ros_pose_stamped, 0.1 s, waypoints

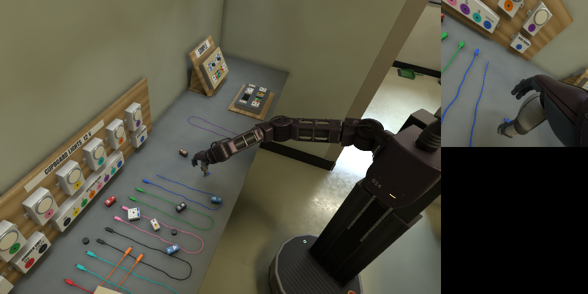R 541 -526 116, -1 0 -100, 15 -99 0, 56, tips 12 5 105, 20 73 105, 5 74 106, -8 34 55, -18 33 50. Base. Camera 980 130 1026, -45 -56 -70, -83 55 10
pose: {position: {x: 0.5406, y: -0.5257, z: 0.1162}, orientation: {x: -0.997, y: -0.075, z: 0.003, w: 0.001}}
gripper: {position: 0.0563}
thumb: {thumb_x: 0.0123, thumb_y: 0.0046, thumb_z: 0.1048}
index: {index_x: 0.0200, index_y: 0.0734, index_z: 0.1051}
middle: {middle_x: 0.0052, middle_y: 0.0735, middle_z: 0.1056}
ring: {ring_x: -0.0083, ring_y: 0.0337, ring_z: 0.0550}
little: {little_x: -0.0179, little_y: 0.0328, little_z: 0.0497}
base: {forward: 0.0000, left: 0.0000, turn_left: 0.000}

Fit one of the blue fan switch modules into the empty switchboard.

pose: {position: {x: 0.5385, y: -0.5052, z: 0.1135}, orientation: {x: -0.990, y: -0.140, z: 0.003, w: 0.001}}
gripper: {position: 0.0554}
thumb: {thumb_x: 0.0124, thumb_y: 0.0047, thumb_z: 0.1048}
index: {index_x: 0.0199, index_y: 0.0731, index_z: 0.1058}
middle: {middle_x: 0.0052, middle_y: 0.0737, middle_z: 0.1057}
ring: {ring_x: -0.0084, ring_y: 0.0336, ring_z: 0.0537}
little: {little_x: -0.0177, little_y: 0.0328, little_z: 0.0498}
base: {forward: -0.0003, left: -0.0002, turn_left: 0.000}
